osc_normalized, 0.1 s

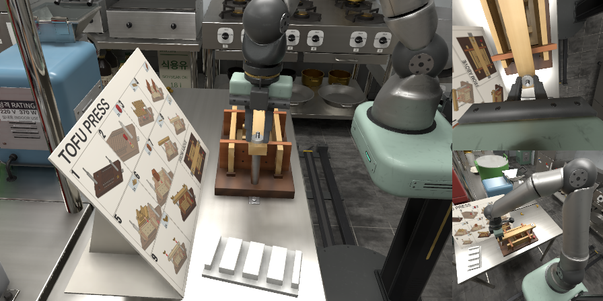R 410 223 141, 0 0 -100, -99 10 0, 23. Camera 443 861 522, 4 -83 -55, -100 -5 1

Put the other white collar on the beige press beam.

[0.002, 0.004, -0.005, 0.000, 0.000, 0.000, 0.99]
